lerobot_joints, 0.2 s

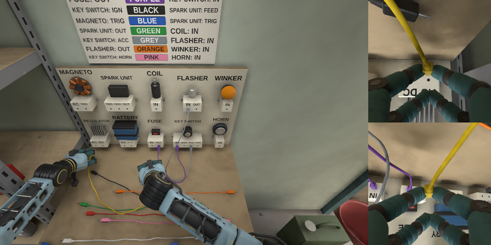R joints 26 -5 -59 84 -16 -63 -43, 525 128 937, 74 25 -62, -32 95 -1, 4, tips 19 -11 129, 19 10 130, -19 5 130, -19 -4 130. L joints 15 43 -20 74 39 -24 -82, 629 419 886, 83 0 -56, 0 100 0, 4, tips 18 8 129, 19 -12 131, -19 -4 131, -19 4 132. Torso joints 792. Base. Head 0 41. Camera 138 3 1500, 75 0 -66, 0 -100 0
{"right_j1.pos": 26.0, "right_j2.pos": -4.6, "right_j3.pos": -59.0, "right_j4.pos": 83.8, "right_j5.pos": -16.3, "right_j6.pos": -63.1, "right_j7.pos": -42.7, "right_grip.pos": 4, "right_thumb_x.pos": 19.1, "right_thumb_y.pos": -10.9, "right_thumb_z.pos": 128.8, "right_index_x.pos": 18.6, "right_index_y.pos": 9.7, "right_index_z.pos": 129.8, "right_middle_x.pos": -18.6, "right_middle_y.pos": 5.0, "right_middle_z.pos": 129.9, "right_ring_x.pos": -18.6, "right_ring_y.pos": -3.7, "right_ring_z.pos": 130.2, "left_j1.pos": 14.6, "left_j2.pos": 42.6, "left_j3.pos": -19.7, "left_j4.pos": 74.2, "left_j5.pos": 39.2, "left_j6.pos": -23.9, "left_j7.pos": -82.5, "left_grip.pos": 4, "left_thumb_x.pos": 18.1, "left_thumb_y.pos": 8.4, "left_thumb_z.pos": 129.2, "left_index_x.pos": 18.6, "left_index_y.pos": -12.1, "left_index_z.pos": 130.9, "left_middle_x.pos": -18.6, "left_middle_y.pos": -4.4, "left_middle_z.pos": 131.5, "left_ring_x.pos": -18.6, "left_ring_y.pos": 4.3, "left_ring_z.pos": 131.6, "t1.pos": 791.5, "forward.pos": 0.0, "left.pos": 0.0, "turn_left.pos": 0.0, "pan.pos": 0.1, "tilt.pos": 40.9}

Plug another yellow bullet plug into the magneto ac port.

{"right_j1.pos": 31.2, "right_j2.pos": -6.8, "right_j3.pos": -56.4, "right_j4.pos": 75.5, "right_j5.pos": -12.1, "right_j6.pos": -58.1, "right_j7.pos": -45.0, "right_grip.pos": 0, "right_thumb_x.pos": 19.0, "right_thumb_y.pos": 21.0, "right_thumb_z.pos": 106.7, "right_index_x.pos": 18.6, "right_index_y.pos": -35.3, "right_index_z.pos": 86.8, "right_middle_x.pos": -18.6, "right_middle_y.pos": -37.8, "right_middle_z.pos": 84.5, "right_ring_x.pos": -18.6, "right_ring_y.pos": 40.1, "right_ring_z.pos": 82.4, "left_j1.pos": 14.8, "left_j2.pos": 42.4, "left_j3.pos": -19.8, "left_j4.pos": 73.9, "left_j5.pos": 39.1, "left_j6.pos": -23.8, "left_j7.pos": -82.5, "left_grip.pos": 0, "left_thumb_x.pos": 19.1, "left_thumb_y.pos": -18.6, "left_thumb_z.pos": 111.7, "left_index_x.pos": 18.6, "left_index_y.pos": 30.4, "left_index_z.pos": 97.9, "left_middle_x.pos": -18.6, "left_middle_y.pos": 36.1, "left_middle_z.pos": 94.0, "left_ring_x.pos": -18.6, "left_ring_y.pos": -36.7, "left_ring_z.pos": 94.1, "t1.pos": 791.5, "forward.pos": 0.1, "left.pos": 0.0, "turn_left.pos": 0.0, "pan.pos": 0.1, "tilt.pos": 40.8}
